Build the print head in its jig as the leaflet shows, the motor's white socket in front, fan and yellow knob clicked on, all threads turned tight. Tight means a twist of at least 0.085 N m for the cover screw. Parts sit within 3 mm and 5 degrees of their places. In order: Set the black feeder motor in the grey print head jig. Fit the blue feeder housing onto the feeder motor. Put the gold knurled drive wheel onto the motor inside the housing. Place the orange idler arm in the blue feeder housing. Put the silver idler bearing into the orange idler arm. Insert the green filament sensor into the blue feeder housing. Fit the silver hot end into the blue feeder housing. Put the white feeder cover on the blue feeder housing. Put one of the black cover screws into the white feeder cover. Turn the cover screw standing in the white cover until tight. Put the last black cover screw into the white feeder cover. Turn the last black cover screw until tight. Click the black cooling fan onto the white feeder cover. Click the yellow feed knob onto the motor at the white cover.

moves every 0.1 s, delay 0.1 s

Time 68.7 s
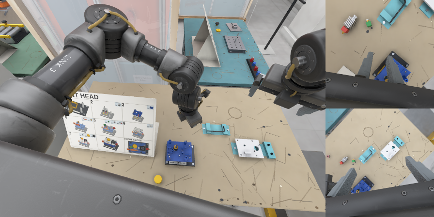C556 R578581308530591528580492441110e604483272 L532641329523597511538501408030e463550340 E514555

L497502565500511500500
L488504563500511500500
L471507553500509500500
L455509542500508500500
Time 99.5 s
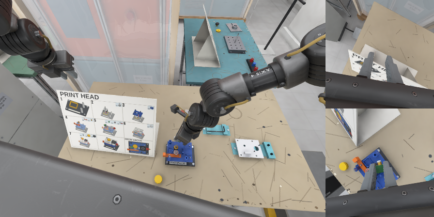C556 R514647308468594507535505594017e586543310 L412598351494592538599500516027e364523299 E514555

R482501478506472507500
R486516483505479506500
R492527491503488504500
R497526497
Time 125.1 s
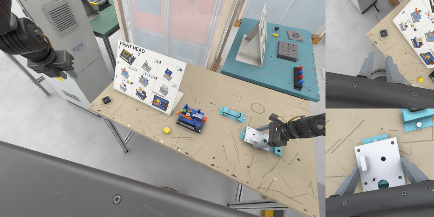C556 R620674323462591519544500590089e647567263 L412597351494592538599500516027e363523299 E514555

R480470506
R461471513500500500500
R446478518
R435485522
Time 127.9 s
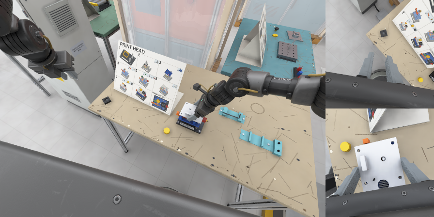C556 R538657349462591519544500590089e607566301 L412598351494592538599500516027e363523299 E514555

hold
hold
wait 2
R500501500500500500513
hold
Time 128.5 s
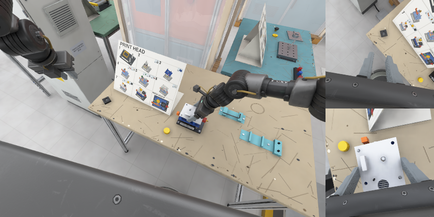C556 R538659349462591519544500590089e607567301 L412598351494592538599500516027e363523299 E514555

hold
hold
hold
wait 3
R500494500e500492502
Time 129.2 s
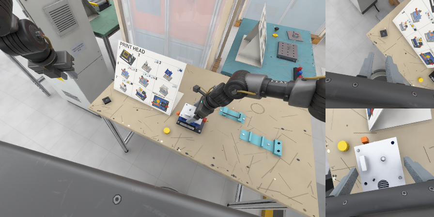C556 R538659349462591519544500590102e607567301 L412598351494592538599500516027e363523299 E514555

R501487499
R505473498498502500500
R514466495496506500460
R533474490493514499460
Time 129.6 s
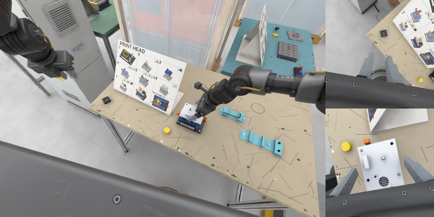C556 R540650349463591518547502588102e609560301 L412598351494592538599500516027e364523299 E514555

R551491483489522499460
R564505480487528499460
R566509479486529499460
R566511479487530498460
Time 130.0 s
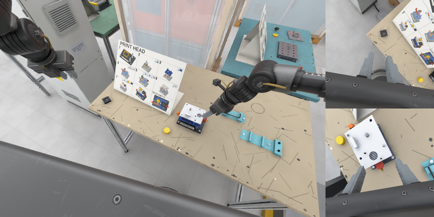C556 R561649342469594515573513567053e623558292 L412598351494592538599500516027e363523299 E514555

R564510479487529497469
R565510478488530496500
R565509479489530496500e525498475
R566510478490531496500e524497474
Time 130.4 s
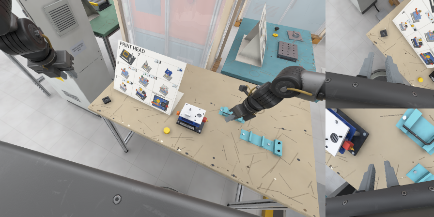C556 R586653334478597510594518531022e634559282 L412598351494592538599500516027e364523299 E514555

R567510479491531496500
R566510479492530495500
R565510479492530495500
R564509479493531495500
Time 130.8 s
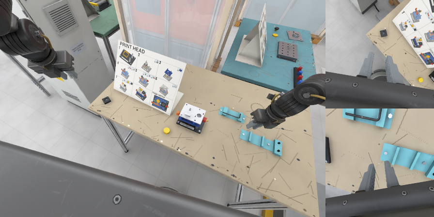C556 R608656327486599507599514494022e640559275 L412598351494592538599500516027e363523299 E514555

R565509479493531494500
R565509479494531494500
R561508480495529494500
R550507483497524495500
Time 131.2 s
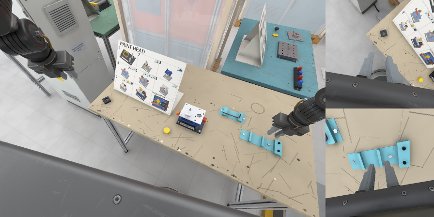C556 R633660319495600502588506454022e646560266 L412598351494592538599500516027e363523299 E514555

R536505488498517496500
R519503495499509497500
hold
R500500500
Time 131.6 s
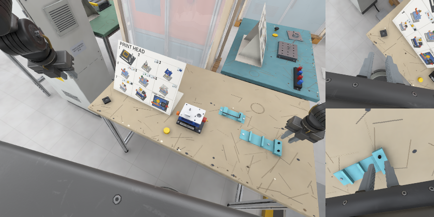C556 R646662316500600500577500436022e648562263 L412598351494592538599500516027e363523299 E514555

hold
hold
R501514500
R501527501e493512510
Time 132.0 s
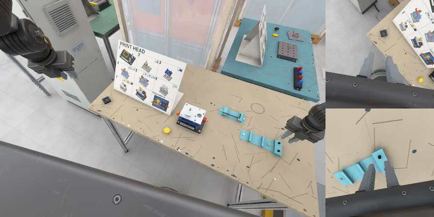C556 R646662315500600500577500437022e648562263 L412598351494592538599500516027e363523299 E514555

R500535501e491517511
R500529502500500500500
R500518500
hold
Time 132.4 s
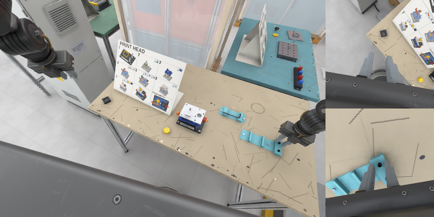C556 R646674316500600500577500437022e644568266 L412598351494592538599500516027e363523298 E514555

hold
hold
R500499500500500500478
hold
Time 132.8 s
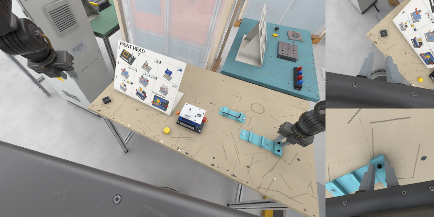C556 R646674316500600500577500436022e644568266 L412597351494592538599500516027e363523299 E514555

hold
hold
hold
hold
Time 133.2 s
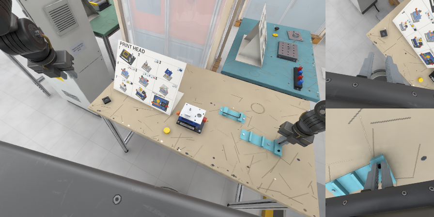C556 R646674316500600500577500436008e645568266 L412598351494592538599500516027e363523299 E514555

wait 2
R500496500
R500491500
R500487500
R498486500500499500500
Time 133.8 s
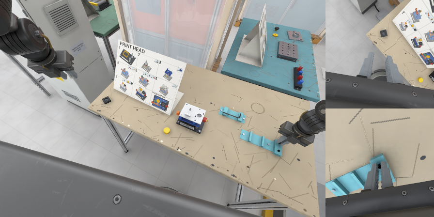C556 R646672316500600500577500436008e645566265 L412598351494592538599500516027e363523299 E514555

R489483503500492500500
R478482505500483500500
R466485508500473500500
R458489509500466500500
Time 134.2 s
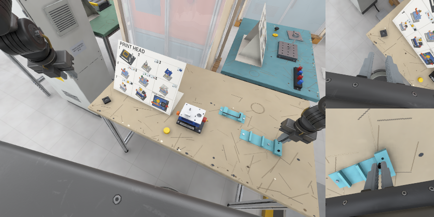C556 R642666317500600500583500444008e646563266 L412597351494592538599500516027e363523299 E514555

R454491510500462500500
R453492510499462500500
R454492510499462500500
R453492510500462501500
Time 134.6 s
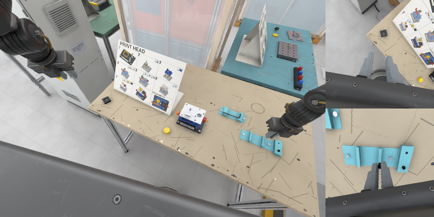C556 R623662321501600500600499495008e641559274 L412598351494592538599500516027e363523299 E514555

R454492509500462501500
R454492510500462501500e479490526
R454492510500463500500
R453492510500462500500
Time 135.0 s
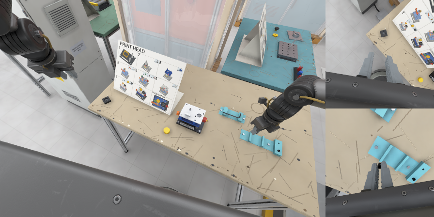C556 R606659324500600500590500544008e633556283 L412598351494592538599500516027e363523299 E514555

R453492510500462500500
R454492510500463500500
R454492510500463500500
R454492510500463500500
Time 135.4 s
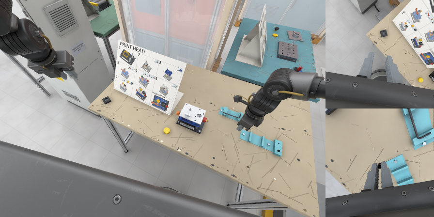C556 R588656328500600500557500582008e622553293 L412598351494592538599500516027e363523299 E514555

R453492510500462501500
R454492510500462501500
R454492511500462500500
R454492510500462500500e459487521
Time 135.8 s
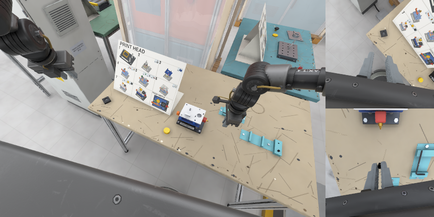C556 R570653332500600500510500599008e609550301 L412598351494592538599500516027e364523299 E514555

R453492510500462500500
R454492510500462500500
R454493510500463500500
R457494509500465500500
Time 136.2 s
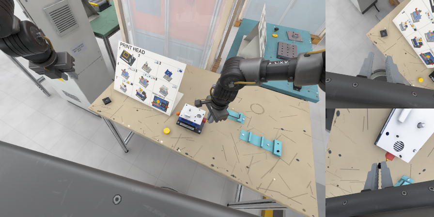C556 R552652336500600500461500592008e592547308 L412599351494592538599500516027e364523299 E514555

R467501507500473500500
R481509504500484500500
R492510502500493500500
hold
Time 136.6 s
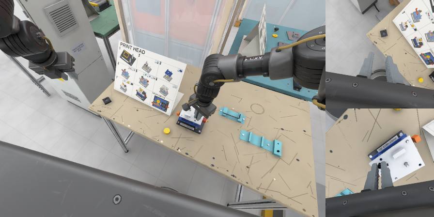C556 R541653338501600500434501575008e583548310 L412599351494592538599500516027e364523299 E514555

hold
hold
hold
R500501499
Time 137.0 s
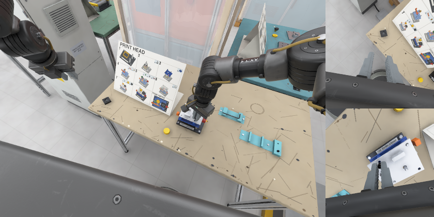C556 R540653338500600500433500574008e582548311 L412599351494592538599500516027e363523299 E514555

R500502499
R501503499
R501503500
R500504500
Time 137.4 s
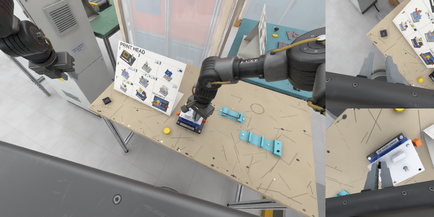C556 R541654338501600500433500574008e582548310 L412599351494592538599500516027e363523299 E514555

R500505500
R500505499
R500505500
hold
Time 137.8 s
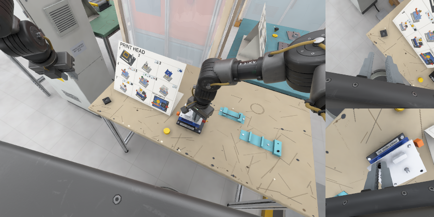C556 R541656338501600500433501574008e582550311 L412599351494592538599500516027e363523299 E514555

hold
hold
hold
R500501500500523500500
R500501500501547500500
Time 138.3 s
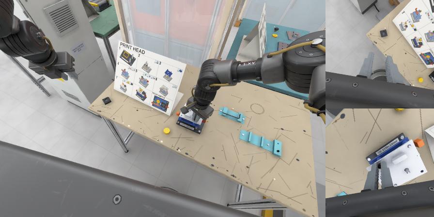C556 R541656338501600500434500575008e582551311 L412599351494592538599500516027e363523299 E514555

R500501500501562501500
R500501500501564501500
R500501500500564501500
R500501499500565500500
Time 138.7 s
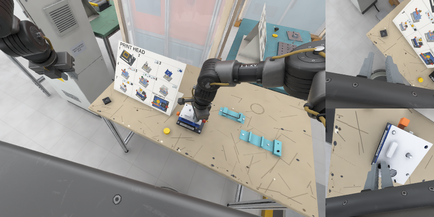C556 R540656338500600500506499600008e585557310 L412599351494592538599500516027e363523299 E514555

R500501499500565500500
R500501499500565500500
R500501499500564501500e502511499
R500501499500564500500e501504499
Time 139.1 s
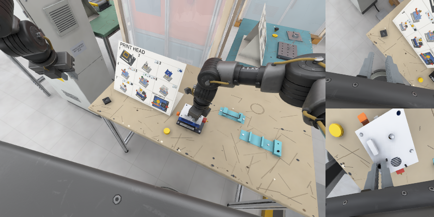C556 R541656338501600500572499569008e587562309 L412599351494592538599500516027e363523299 E514555

R500501499500564500500e500499500
R500501499500564500500e500501500
R500500499500564500500e500499500
R500500499500565500500
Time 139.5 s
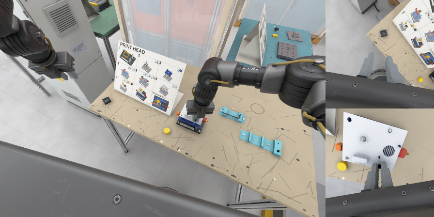C556 R541656338500600500600500492008e587562309 L412599351494592538599500516027e363523299 E514555

R500500499500564500500e501501499
R500500499500564500500e501500499
R500500499500564500500e500497500
R500500499500564500500e500501500
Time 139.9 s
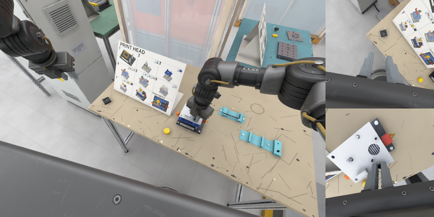C556 R541656338500600500551500414008e587563308 L412599351494592538599500516027e363523299 E514555

R500500499500564500500e500500500
R500500499500564501500e501500500
R500500499500564501500e501500500
R500500499500564500500e498498501
